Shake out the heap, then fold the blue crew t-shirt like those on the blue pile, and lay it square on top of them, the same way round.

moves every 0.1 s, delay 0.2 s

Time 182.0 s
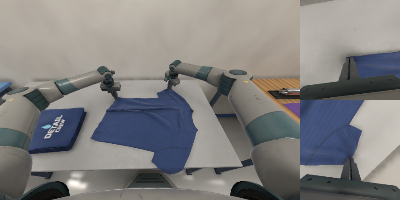C549 R543654424499596529445475580004e591569335 L431653394499599517600500502004e377577317 E500548

R504499525512503501500 L502498535508501500500e516501511
R504499526512503501500 L502499535508501500500
R505499525511503501500 L502499534507501500500
R504499521510503501500 L502499528506501500500
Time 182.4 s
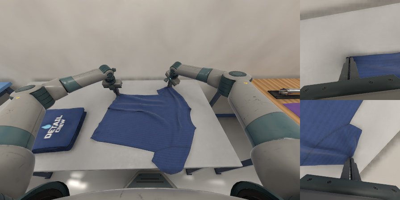C549 R545654432499591541448464578004e591571335 L432653405500597525600500501004e381577320 E500548

R504499516508502500500e492503502 L502498521505500500500
R503499509 L501498512
R502498504503500500500
hold
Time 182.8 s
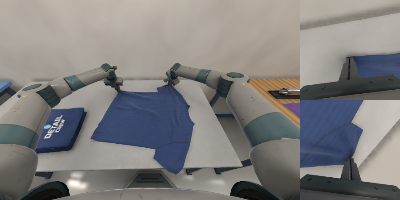C549 R546654438500587549450457575004e590571335 L432653413500595530600500500004e385577322 E500548

hold
hold
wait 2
R498499501501501500500 L499499500501500501500
R496499503502501500500 L497499502
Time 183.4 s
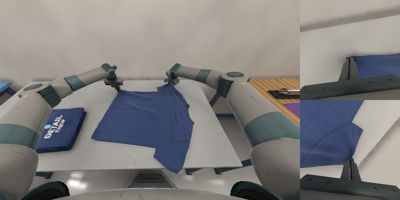C549 R546654439500586550450456575004e590571335 L432653414500595531600500500004e385577322 E500548

R492499505503501501500 L494499503502500500500
R490499507504501501500 L491499505503500500500
R489498508505501501500 L489500505503500500500
R488498508505501501500 L489500506504501500500
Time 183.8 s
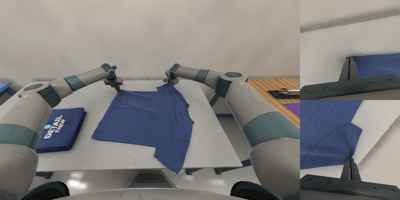C549 R544654440500585552451454574004e588572335 L430653415500595532600500500004e384577322 E500548

R488498508505501501500 L489499506
R489498508505502501500 L489499506504501500500
R491498507 L491499504503500500500
R493498505503501500500 L493499503
